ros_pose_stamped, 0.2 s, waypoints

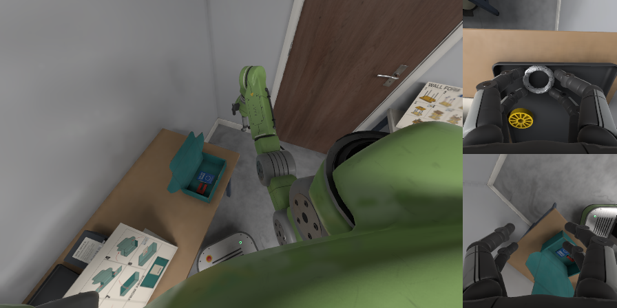R 581 -299 286, 21 0 -98, -98 0 -21, 80, tips 19 -48 147, 18 48 146, -18 48 146, -18 -48 146. L 134 731 19, 0 1 -100, 72 70 0, 47, tips 18 30 147, 18 -32 147, -18 -29 146, -18 25 147. Base. Camera 95 -27 867, 48 -22 -85, -41 -91 0
right_pose: {position: {x: 0.5810, y: -0.2993, z: 0.2858}, orientation: {x: -0.704, y: 0.702, z: -0.074, w: 0.075}}
right_gripper: {position: 0.0803}
right_thumb: {thumb_x: 0.0188, thumb_y: -0.0480, thumb_z: 0.1469}
right_index: {index_x: 0.0184, index_y: 0.0483, index_z: 0.1465}
right_middle: {middle_x: -0.0184, middle_y: 0.0483, middle_z: 0.1461}
right_ring: {ring_x: -0.0184, ring_y: -0.0480, ring_z: 0.1463}
left_pose: {position: {x: 0.1340, y: 0.7309, z: 0.0193}, orientation: {x: -0.388, y: -0.922, z: -0.004, w: 0.004}}
left_gripper: {position: 0.0465}
left_thumb: {thumb_x: 0.0183, thumb_y: 0.0301, thumb_z: 0.1466}
left_index: {index_x: 0.0184, index_y: -0.0325, index_z: 0.1472}
left_middle: {middle_x: -0.0184, middle_y: -0.0290, middle_z: 0.1465}
left_ring: {ring_x: -0.0184, ring_y: 0.0247, ring_z: 0.1470}
base: {forward: 0.0000, left: 0.0000, turn_left: 0.000}

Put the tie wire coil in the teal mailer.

right_pose: {position: {x: 0.5813, y: -0.2993, z: 0.2858}, orientation: {x: -0.704, y: 0.703, z: -0.073, w: 0.075}}
right_gripper: {position: 0.0791}
right_thumb: {thumb_x: 0.0190, thumb_y: -0.0473, thumb_z: 0.1471}
right_index: {index_x: 0.0184, index_y: 0.0476, index_z: 0.1465}
right_middle: {middle_x: -0.0184, middle_y: 0.0482, middle_z: 0.1461}
right_ring: {ring_x: -0.0184, ring_y: -0.0471, ring_z: 0.1466}
left_pose: {position: {x: 0.1333, y: 0.7293, z: 0.0165}, orientation: {x: -0.388, y: -0.922, z: -0.003, w: -0.002}}
left_gripper: {position: 0.0283}
left_thumb: {thumb_x: 0.0183, thumb_y: 0.0176, thumb_z: 0.1436}
left_index: {index_x: 0.0184, index_y: -0.0129, index_z: 0.1424}
left_middle: {middle_x: -0.0184, middle_y: -0.0105, middle_z: 0.1414}
left_ring: {ring_x: -0.0184, ring_y: 0.0079, ring_z: 0.1412}
base: {forward: 0.0005, left: -0.0004, turn_left: 0.000}
